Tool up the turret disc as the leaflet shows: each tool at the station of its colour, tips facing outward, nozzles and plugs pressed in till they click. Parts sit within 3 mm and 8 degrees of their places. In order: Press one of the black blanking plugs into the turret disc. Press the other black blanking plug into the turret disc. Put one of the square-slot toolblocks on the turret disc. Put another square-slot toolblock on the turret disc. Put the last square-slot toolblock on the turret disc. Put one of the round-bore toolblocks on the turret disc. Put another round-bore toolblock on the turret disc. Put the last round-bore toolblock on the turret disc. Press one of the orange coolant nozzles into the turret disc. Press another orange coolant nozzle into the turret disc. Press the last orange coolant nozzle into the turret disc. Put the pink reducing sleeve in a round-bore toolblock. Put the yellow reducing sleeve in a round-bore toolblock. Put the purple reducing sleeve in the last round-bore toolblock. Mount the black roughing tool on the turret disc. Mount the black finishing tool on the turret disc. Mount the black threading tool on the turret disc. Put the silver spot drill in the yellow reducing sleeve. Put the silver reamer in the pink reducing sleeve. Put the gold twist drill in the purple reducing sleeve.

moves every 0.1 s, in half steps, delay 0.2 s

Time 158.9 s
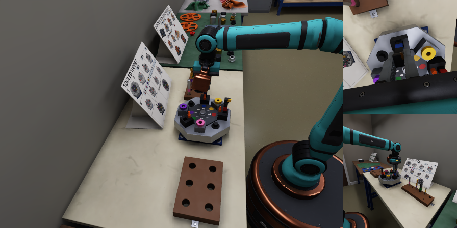C544 R529650450500600500598500478017

hold
hold
hold
R502486498
R502468498
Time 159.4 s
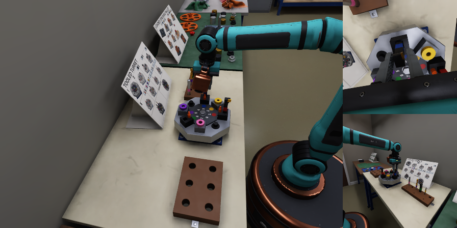C544 R529650450500600500598500478027

R500448502500502500500
R501438506500506500505
R497444531500522500500
R493458563500544500500
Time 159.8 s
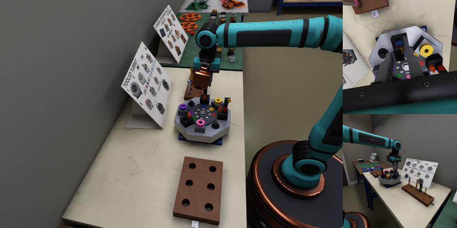C544 R529645450500600500597500477027

R485478604500568500497
R481494632500588500500
R479510648502598499500
R479520654502602499500
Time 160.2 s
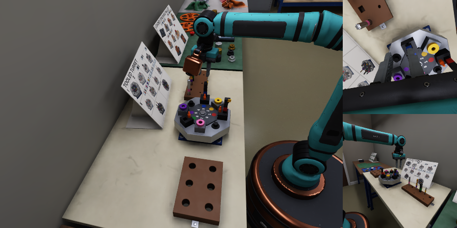C544 R527638463500600500587500450029

R479530654503602500500
R480538652502600501500
R481548645502596501500
R482558636502590501500
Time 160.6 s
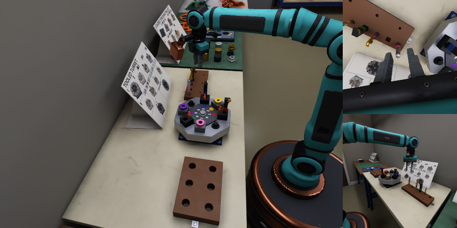C544 R523642490500600499541499409029

R485564613502576500500
R489568585504558500500
R493560552504536500500
R497548525502518500500
